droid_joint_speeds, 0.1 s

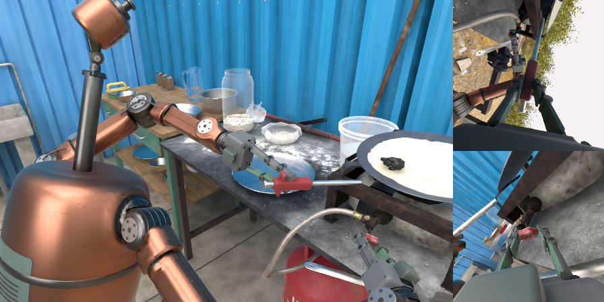R joints -7 57 93 83 124 -95 -14, 408 -755 875, 89 43 -14, 31 -79 -53, 45. L joints 146 6 -84 77 -8 3 43, 351 -553 1020, -19 -96 -21, 3 -22 97, 25. Torso joints 64. Camera -231 -783 1403, 74 51 -44, 55 -84 -4

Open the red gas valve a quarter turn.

[-0.05, -0.21, 0.06, 0.59, -0.42, 0.31, -0.21, 0.74, 0.00, 0.00, 0.00, 0.00, 0.00, 0.00, 0.00, 1.00, 0.000]
